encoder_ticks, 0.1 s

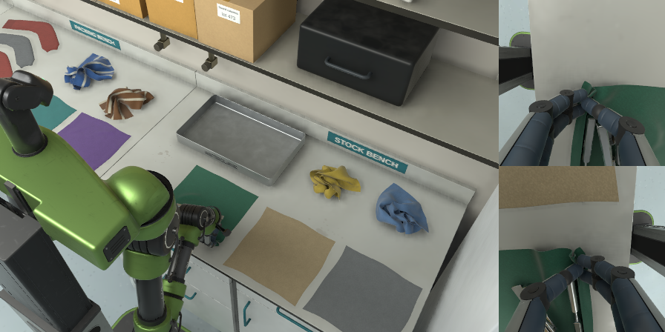R joints -19 -24 130 -13 -69 -161, 359 -150 17, -1 0 -100, -100 0 1, 0, tips 0 -7 145, 12 3 147, -12 3 147. L joints -35 -17 126 -22 -76 -146, 359 69 17, -2 -1 -100, 100 0 -2, 0, tips 0 8 145, 12 -1 146, -12 -1 147. Torso joints 696. Base. Camera -282 -729 1437, 53 35 -77, 54 -84 -1
1835,1779,3531,1905,1259,216,0,0,-7,145,12,3,147,-12,3,147,1646,1851,3480,1801,1182,392,0,0,8,145,12,-1,146,-12,-1,147,696,0,0,2048

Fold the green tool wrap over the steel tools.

1837,1780,3527,1905,1260,216,0,0,18,130,12,-18,135,-12,-18,135,1646,1850,3475,1800,1184,392,0,0,-17,130,12,17,135,-12,20,135,695,0,0,2048
